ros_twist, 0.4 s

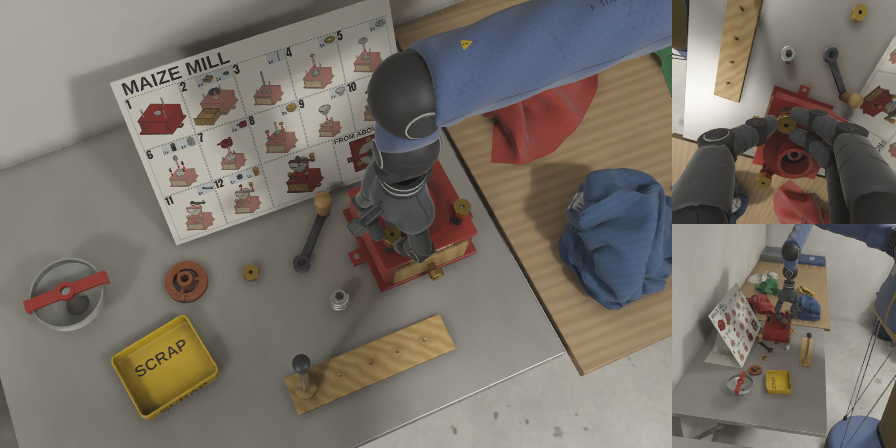R 598 -219 143, 0 0 -100, 99 15 0, 15, tips 0 -19 176, 15 18 178, -15 18 178. Base. Camera 249 66 1213, 35 -19 -92, -50 -86 -1

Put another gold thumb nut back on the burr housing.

twist: {linear: {x: 0.003, y: -0.004, z: 0.003}, angular: {x: 0.00, y: 0.00, z: 1.37}}
gripper: {position: 0.022}
thumb: {thumb_x: 0.000, thumb_y: -0.013, thumb_z: 0.001}
index: {index_x: 0.000, index_y: 0.011, index_z: 0.001}
middle: {middle_x: 0.000, middle_y: 0.012, middle_z: 0.001}
cmd_vel: {linear: {x: 0.000, y: 0.000}, angular: {z: 0.000}}
